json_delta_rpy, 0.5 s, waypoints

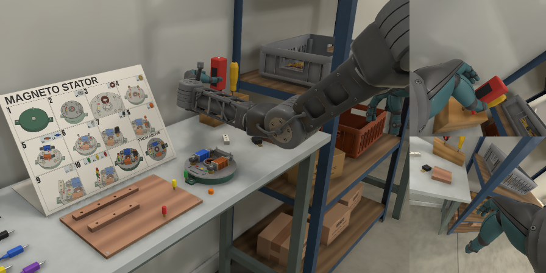R 384 -30 109, 0 0 -100, 100 0 0, 86, tips 15 -4 125, 24 97 125, 6 98 125, -10 40 66. L 759 368 169, 50 -86 -12, -86 -50 -1, 61, tips 15 -9 124, 21 -85 125, 4 -85 125, -12 -85 121. Base. Camera -473 733 529, 88 -25 -41, -27 -96 1

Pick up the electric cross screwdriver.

{"right": {"thumb": {"thumb_x": 0.0, "thumb_y": 0.0, "thumb_z": -0.1}, "index": {"index_x": 0.5, "index_y": 0.2, "index_z": 0.0}, "middle": {"middle_x": 0.0, "middle_y": 0.2, "middle_z": 0.0}, "ring": {"ring_x": 0.0, "ring_y": 0.0, "ring_z": 0.4}}, "left": {"position": {"x": 17.4, "y": -31.0, "z": 0.6}, "thumb": {"thumb_x": 0.1, "thumb_y": 0.3, "thumb_z": 0.0}, "index": {"index_x": -0.3, "index_y": -0.3, "index_z": 0.2}, "middle": {"middle_x": 0.0, "middle_y": -0.2, "middle_z": 0.0}, "ring": {"ring_x": 0.0, "ring_y": 0.2, "ring_z": 0.0}}}
